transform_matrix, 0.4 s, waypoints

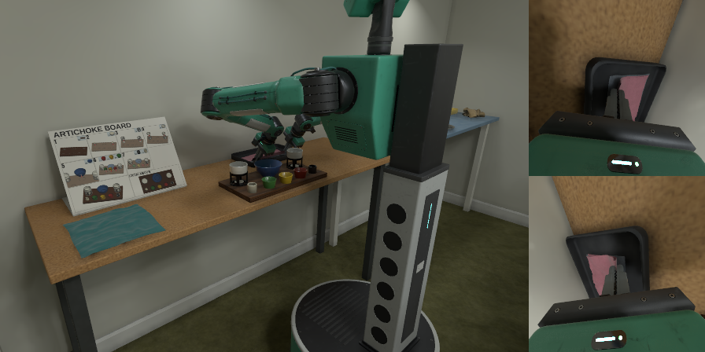R 644 -173 35, 57 -1 -82, -82 1 -57, 2. L 646 18 33, 57 0 -82, 82 0 57, 2. Base. Camera -582 999 523, 72 -60 -35, -64 -77 -1
right matrix: -0.014 -0.823 0.568 0.644 -1.000 0.008 -0.014 -0.173 0.007 -0.568 -0.823 0.035; gripper: 0.002
left matrix: 0.003 0.819 0.574 0.646 1.000 -0.002 -0.002 0.018 -0.001 0.574 -0.819 0.033; gripper: 0.002
base: 0.000 0.000 0.000

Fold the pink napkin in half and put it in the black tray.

right matrix: -0.015 -0.823 0.568 0.645 -1.000 0.008 -0.015 -0.173 0.008 -0.569 -0.823 0.036; gripper: 0.016
left matrix: 0.002 0.821 0.570 0.646 1.000 0.001 -0.005 0.018 -0.005 0.570 -0.821 0.033; gripper: 0.016
